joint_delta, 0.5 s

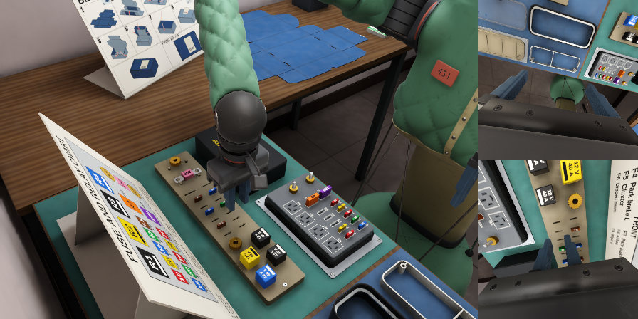R joints 117 32 -121 106 -71 70 -25, 751 -97 74, -1 0 -100, 100 -2 -1, 24. L joints 116 60 -92 120 -69 101 -118, 615 283 279, 0 0 -100, 0 -100 0, 110. Torso joints 466. Camera 1098 323 686, -47 -57 -68, -79 61 3

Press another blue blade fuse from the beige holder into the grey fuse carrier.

R473518485458481494447500 L500501500500500500499500
